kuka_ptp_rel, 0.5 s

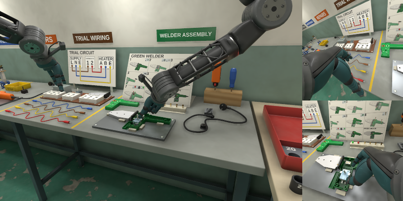R joints -17 32 -76 94 -63 -57 157, 128 -37 69, 21 56 -80, 86 -50 -13, 24, tips 15 20 124, 15 74 125, 7 43 73, -10 40 65. L joints -55 62 -15 130 -28 -44 100, 223 300 195, 5 -14 -99, -97 -25 -1, 96, tips 15 12 123, 21 -106 124, 4 -106 125, -13 -107 122. Torso joints 637. Base. Camera -571 6 399, 93 -10 -36, -13 -99 -4

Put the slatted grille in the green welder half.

R: PTP_REL {A1 -0.76, A2 1.30, A3 0.25, A4 3.44, A5 0.83, A6 -1.04, A7 -2.09}
R: GRIP(39.3)
R: SET_thumb({thumb_x -0.1, thumb_y -10.8, thumb_z 0.0})
R: SET_index({index_x -0.1, index_y 10.8, index_z 0.1})
R: SET_middle({middle_x 0.0, middle_y 0.0, middle_z 1.0})
L: PTP_REL {A1 0.08, A2 -0.09, A3 -0.11, A4 -0.02, A5 -0.03, A6 -0.01, A7 -0.05}
